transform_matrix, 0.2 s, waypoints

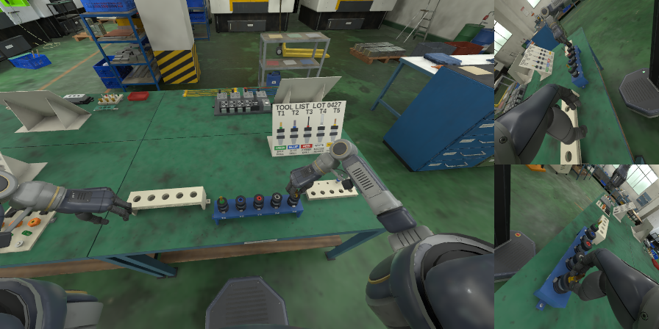R 430 -237 159, -1 0 -100, -9 100 1, 6, tips 15 38 123, 23 59 125, 6 58 125, -10 43 56, -22 42 51. L 341 374 255, 0 0 -100, -25 97 0, 40, tips 15 -19 124, 24 -74 125, 7 -74 125, -10 -40 66, -21 -39 60. Base. Camera 110 -6 742, 64 -6 -77, -9 -100 0
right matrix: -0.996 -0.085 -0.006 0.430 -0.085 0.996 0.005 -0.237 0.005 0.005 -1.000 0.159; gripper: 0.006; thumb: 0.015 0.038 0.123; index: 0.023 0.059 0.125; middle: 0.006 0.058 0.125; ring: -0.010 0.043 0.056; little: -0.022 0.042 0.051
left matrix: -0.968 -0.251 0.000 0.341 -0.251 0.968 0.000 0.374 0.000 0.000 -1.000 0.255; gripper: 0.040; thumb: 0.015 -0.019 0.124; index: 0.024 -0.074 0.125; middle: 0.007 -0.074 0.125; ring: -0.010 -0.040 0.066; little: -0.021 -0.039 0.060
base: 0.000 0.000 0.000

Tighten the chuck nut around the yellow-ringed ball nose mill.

right matrix: -0.996 -0.086 -0.005 0.430 -0.086 0.996 0.004 -0.237 0.005 0.004 -1.000 0.159; gripper: 0.000; thumb: 0.015 0.044 0.122; index: 0.023 0.057 0.125; middle: 0.006 0.054 0.123; little: -0.021 0.041 0.051
left matrix: -0.968 -0.251 0.000 0.341 -0.251 0.968 0.000 0.374 0.001 0.000 -1.000 0.255; ring: -0.010 -0.041 0.066; little: -0.021 -0.039 0.059
